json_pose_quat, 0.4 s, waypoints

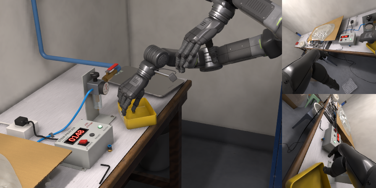R 654 -342 824, 20 -23 -95, 86 51 6, 22, tips 15 21 125, 15 73 125, 6 45 73, -10 41 65, -21 39 60. L 518 -80 1081, 0 0 -100, -100 0 0, 96, tips 15 12 123, 21 -106 124, 4 -106 125, -13 -107 122, -28 -104 102. Camera 1042 895 1522, -30 -85 -44, -94 35 -4
{"right": {"position": [0.654, -0.342, 0.824], "rotation": [0.145, 0.494, 0.856, -0.049], "gripper": 0.022, "thumb": [0.015, 0.021, 0.125], "index": [0.015, 0.073, 0.125], "middle": [0.006, 0.045, 0.073], "ring": [-0.010, 0.041, 0.065], "little": [-0.021, 0.039, 0.060]}, "left": {"position": [0.518, -0.080, 1.081], "rotation": [0.000, 0.707, -0.707, -0.002], "gripper": 0.096, "thumb": [0.015, 0.012, 0.123], "index": [0.021, -0.106, 0.124], "middle": [0.004, -0.106, 0.125], "ring": [-0.013, -0.107, 0.122], "little": [-0.028, -0.104, 0.102]}}

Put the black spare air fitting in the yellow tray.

{"right": {"position": [0.734, -0.227, 0.789], "rotation": [0.317, 0.356, 0.869, -0.131], "gripper": 0.021, "middle": [0.006, 0.044, 0.073], "ring": [-0.010, 0.040, 0.066]}, "left": {"position": [0.517, -0.080, 1.081], "rotation": [0.000, 0.707, -0.707, 0.000]}}
